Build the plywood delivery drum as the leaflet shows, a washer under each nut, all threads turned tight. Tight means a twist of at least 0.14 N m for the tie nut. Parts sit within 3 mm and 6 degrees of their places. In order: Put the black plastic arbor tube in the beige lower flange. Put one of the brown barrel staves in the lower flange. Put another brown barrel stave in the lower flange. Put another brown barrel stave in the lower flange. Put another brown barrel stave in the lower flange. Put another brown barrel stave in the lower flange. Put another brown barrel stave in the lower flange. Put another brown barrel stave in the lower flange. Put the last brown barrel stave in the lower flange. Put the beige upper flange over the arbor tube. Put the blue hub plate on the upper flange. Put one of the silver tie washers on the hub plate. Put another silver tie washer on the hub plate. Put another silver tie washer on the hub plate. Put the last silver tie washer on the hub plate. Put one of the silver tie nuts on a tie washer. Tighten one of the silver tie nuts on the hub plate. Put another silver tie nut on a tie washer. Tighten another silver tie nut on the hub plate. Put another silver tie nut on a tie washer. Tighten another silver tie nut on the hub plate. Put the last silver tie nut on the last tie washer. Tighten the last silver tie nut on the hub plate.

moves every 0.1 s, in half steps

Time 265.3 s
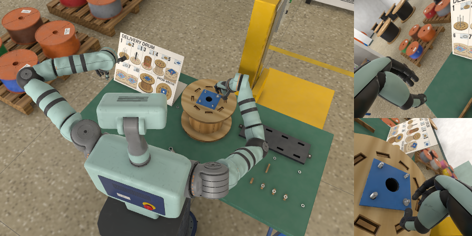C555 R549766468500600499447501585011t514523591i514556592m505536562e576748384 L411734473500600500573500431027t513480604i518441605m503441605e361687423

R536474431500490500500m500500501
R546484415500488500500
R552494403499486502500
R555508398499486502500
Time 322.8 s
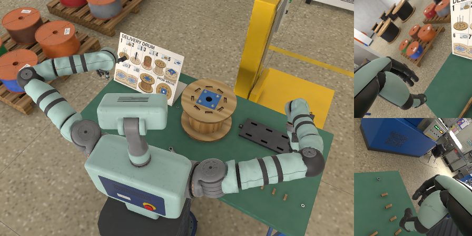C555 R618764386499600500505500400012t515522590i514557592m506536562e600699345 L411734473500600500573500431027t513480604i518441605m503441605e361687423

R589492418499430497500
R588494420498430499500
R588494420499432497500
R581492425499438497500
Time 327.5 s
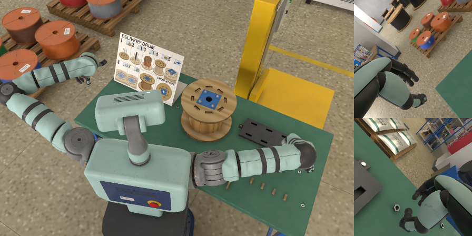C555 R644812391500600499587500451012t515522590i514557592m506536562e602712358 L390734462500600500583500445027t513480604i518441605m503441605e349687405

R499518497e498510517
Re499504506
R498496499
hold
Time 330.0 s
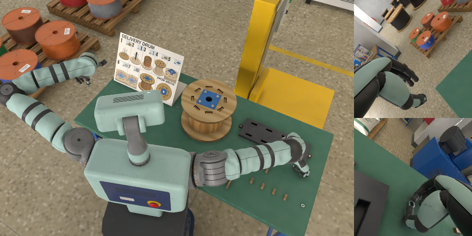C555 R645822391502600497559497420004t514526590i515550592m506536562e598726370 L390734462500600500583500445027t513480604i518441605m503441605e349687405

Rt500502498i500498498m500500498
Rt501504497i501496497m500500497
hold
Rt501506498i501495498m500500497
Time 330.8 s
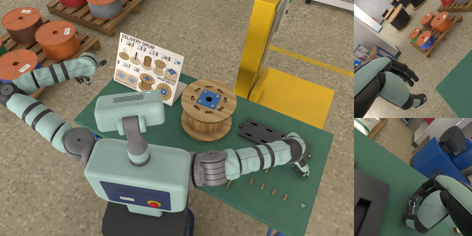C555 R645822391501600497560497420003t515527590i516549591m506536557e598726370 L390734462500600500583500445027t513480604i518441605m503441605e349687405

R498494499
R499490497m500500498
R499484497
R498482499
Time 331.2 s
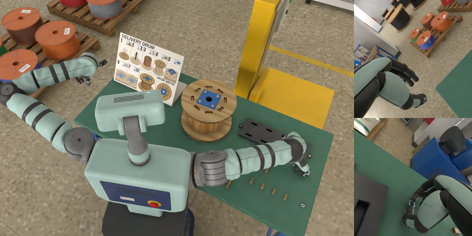C555 R645821391501600497559497420003t515527590i515549591m506536554e599725370 L390734462500600500583500445027t513480604i518441605m503441605e349687405

R498480499m500501499
R499478497
R498474499
R498478499
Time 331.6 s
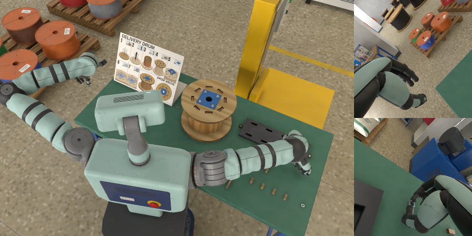C555 R645817391501600497560497420003t515527590i515549591m506537553e599721368 L390734462500600500583500445027t513480604i518441605m503441605e349687405

R499488497
hold
hold
R490486506502494501500
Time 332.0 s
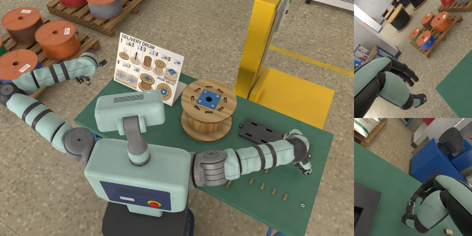C555 R645816391501600497559497420003t515527590i515549591m506537553e600720368 L390734462500600500583500445027t513480604i518441605m503441605e349687405

R478474513505486503500
R460464522503468504500
R441456532501452503500
R424446542500440500500
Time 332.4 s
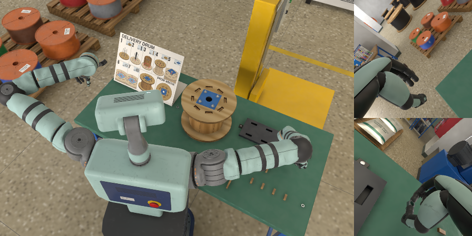C555 R637809397500600499577500436003t515527590i515549591m506537553e601712363 L390734462500600500583500445027t513480604i518441605m503441605e349687405

R414440550500430500500
R409438555499426502500
R408438556499426502500
R409438555501426503500
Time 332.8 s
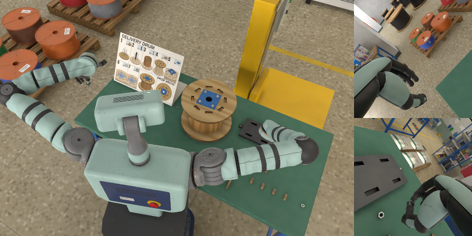C555 R617795409501600499599499486003t515527590i515549591m506537553e600702357 L390734462500600500583500445027t513480604i518441605m503441605e349687405

R409436555501426503500
R408436556499426502500
R409438555499426502500
R409438555499426502500
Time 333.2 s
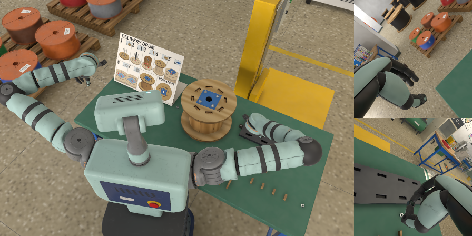C555 R597782422500600499591500541003t515527590i515549591m506537553e600698354 L390734462500600500583500445027t513480604i518441605m503441605e349687405

R408438556499426502500
R406438555501426503500
R406440555501424503500e494482517
R405450557501424503500e493484530
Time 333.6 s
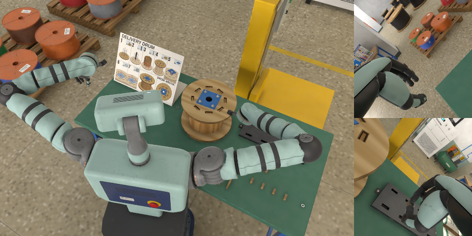C555 R577769434501600499554501584003t515527590i515549591m506537553e599694356 L390734462500600500583500445027t513480604i518441605m503441605e349687405

R405464559501424503500e490488546
R401482562501424503500e489498562
R401498562501426503500e482502574
R408508556501432503500e479506577
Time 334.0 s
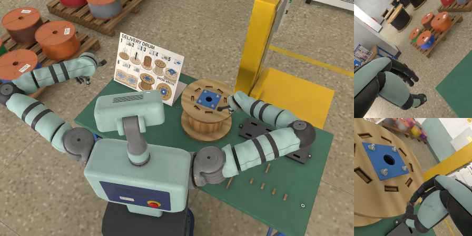C555 R555765448500600499500501600003t515527590i515549591m506537553e596693369 L390734462500600501583500445027t513480604i518441605m503441605e349687405

R419512548501442503500
R439510536502456501500
R459508524502470501500
R478504511501484503500
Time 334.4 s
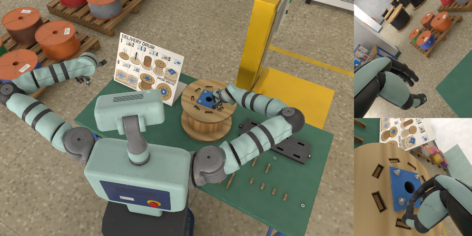C555 R541768457501600499465501594003t515527590i515549591m506537553e592695382 L390734462500600500583500445027t513480604i518441605m503441605e349687405

hold
hold
hold
hold
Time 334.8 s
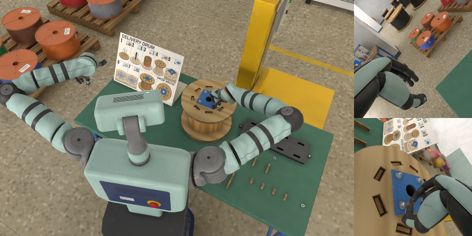C555 R540768457500600499463500593003t515527590i515549591m506537553e591695383 L390734462500600500583500445027t513480604i518441605m503441605e349687405

hold
hold
R501498498
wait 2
R496504495
R491508495
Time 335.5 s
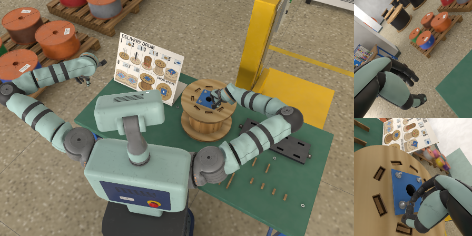C555 R540769457500600499463500593003t515527590i515549591m506537553e591695383 L390734462500600500583500445027t513480604i518441605m503441605e349687405

R492508498
R497506501
hold
hold
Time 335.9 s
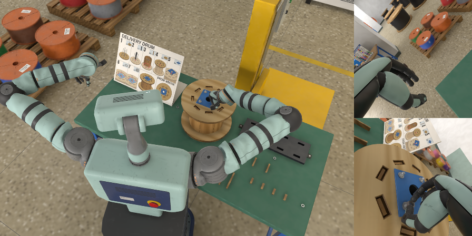C555 R539770458500600499463500593003t515527590i515549591m506537553e591696384 L390734462500600500583500445027t513480604i518441605m503441605e349687405

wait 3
R498498499
hold
R500498500
R500500500
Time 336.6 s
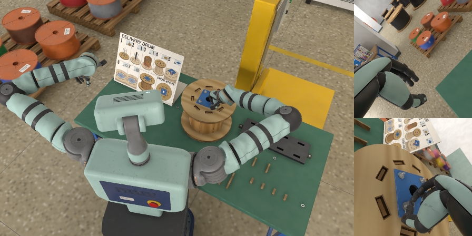C555 R539771458500600499463500593003t515527590i515549591m506537553e591696384 L390734462500600500583500445027t513480604i518441605m503441605e349687405

R500500500
hold
R501500498
hold
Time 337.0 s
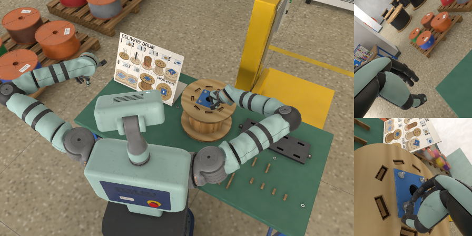C555 R539771458500600499463500593003t515527590i515549591m506537553e591697385 L390734462500600500583500445027t513480604i518441605m503441605e349687405

R499500497
R499502497i501494497
R499502497
R501502498
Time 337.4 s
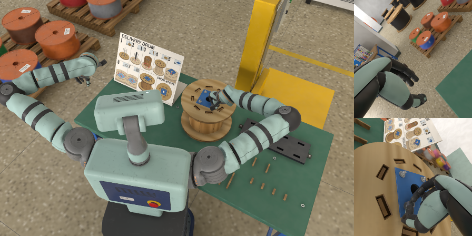C555 R539772458499600499463500593003t515527590i515549591m506537553e591697385 L390734462500600500583500445027t513480604i518441605m503441605e349687405

R501502498
hold
R499500497
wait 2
R500502496498548499500t501509496i502491495
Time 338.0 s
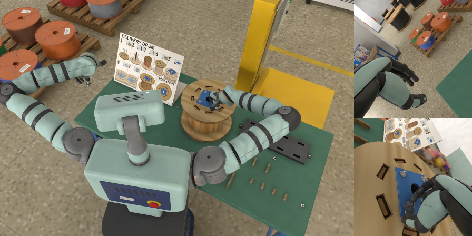C555 R539772458499600500463500593004t515527590i515549591m506537553e591698385 L390734462500600500583500445027t513480604i518441605m503441605e349687405

R500504496499596497500t502514494i503487493
R499500497501612498500i502487493
R499498497501614498500
R499498497501616498500
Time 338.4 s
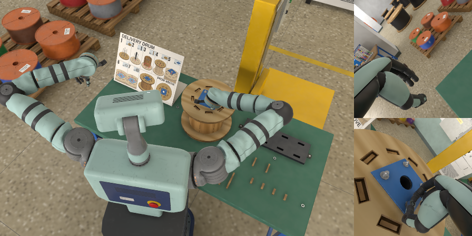C555 R539773458499600498530502595002t515528589i516548590m506537553e585699394 L390734462500600501583500445027t513480604i518441605m503441605e349687405

R499498497502616496500t502512494i502489494
R499500497500614496500
R499500497499614497500t502510495i501491495
R499498497499614497500t502509496i502492496
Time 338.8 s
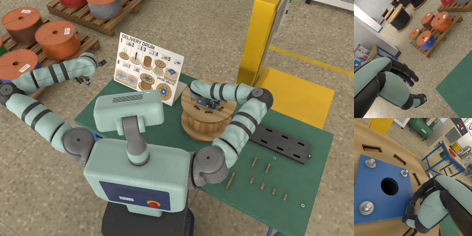C555 R539773457499600500596501528002t514528589i515547590m506537553e571700409 L390734462500600500583500445027t513480604i518441605m503441605e349687405

R499498497499614497500
R496498498499614497500
R498500499500614500500t502508497i500493496
R498500499500614500500t503508497
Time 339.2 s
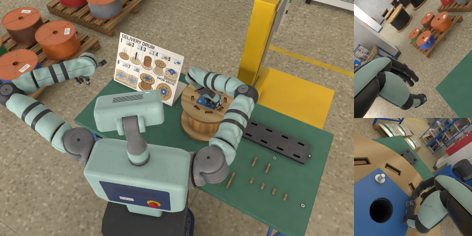C555 R539773457500600500583500444002t513528589i517548591m506537553e561704416 L390734462500600501583500445027t513480604i518441605m503441605e349687405

R498498499498614499500
R498498499500614500500e500550504
R500500500501614498500
R500500500500614500500
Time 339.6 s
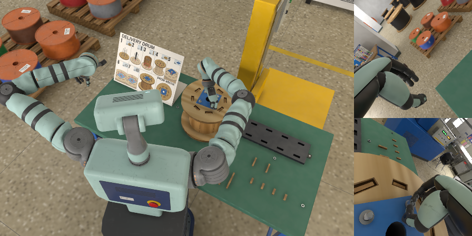C555 R538773457500600500511500401002t515529590i515549591m506537553e561714416 L390734462500600501583500445027t513480604i518441605m503441605e349687405

R500500500500614500500
R502500501500616500500i502491496e547582461
R503500499500614500500
R503500499499614502500t501508496
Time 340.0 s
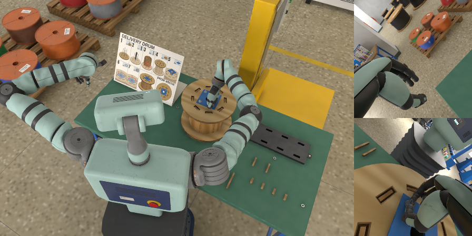C555 R538773458501600500431501427002t516528590i516548591m506537553e571731408 L390734462500600500583500445027t513480604i518441605m503441605e349687405

R503498499499616502500e531602435
R503498499500616500500
R504500497500616500500
R504500497502614501500e492592433
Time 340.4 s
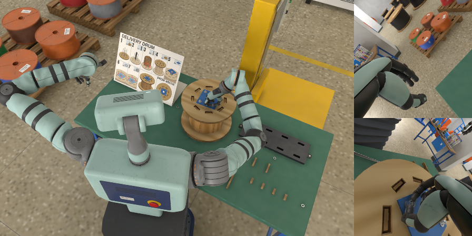C555 R538773458501600499400501507002t515528590i517548591m506537553e576752393 L390734462500600500583500445027t513480604i518441605m503441605e349687405

R504498497502614501500t501507497i500493496e494572436
R504498497500616500500e518534439
R502498496502606501500t501506498i500494498e529508452
R502498496504564502500t500502499i501498499
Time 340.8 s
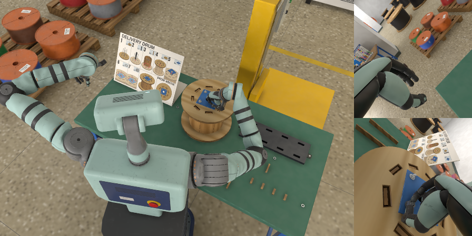C555 R539773458501600499439501579003t515528590i515548591m506537553e578761381 L390734462500600500583500445027t513480604i518441605m503441605e349687405

R501498498502522501500t500500499i501500500
Rt500499500i501501500
Rt500498500i500502500
Rt500498500i500503500
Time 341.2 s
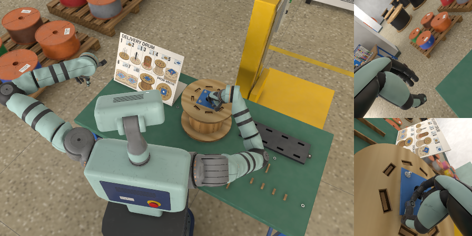C555 R539773458500600499447501585006t515526590i516550591m506537553e579761380 L390734462500600500583500445027t513480604i518441605m503441605e349687405

Rt500497500i500503500
R499498497500490500500
R499498497500450500500t500499500i500503500m500499503
R497498496500408500500i499502500m500500505
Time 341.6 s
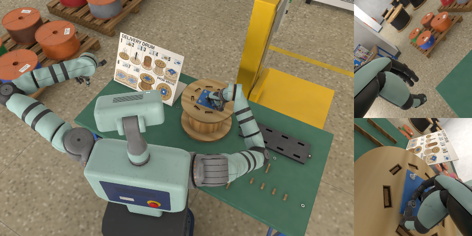C555 R539773458501600499427501568009t515523590i516554591m506537555e579759381 L390734462500600501583500445027t513480604i518441605m503441605e349687405

R498496499499390502500m500500505
R498496499499386502500t500501501i499501500m500500505
R498496499501386503500m500500504
R499494497499388502500m500500503
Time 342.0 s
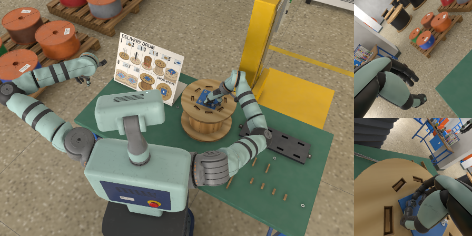C555 R538774458500600499401500487009t515524591i515555591m506537561e580744394 L390734462500600500583500445027t513480604i518441605m503441605e349687405

R498494495500388500500
R498494495502386501500m500500501
R499494497500386500500
R499494497500388500500
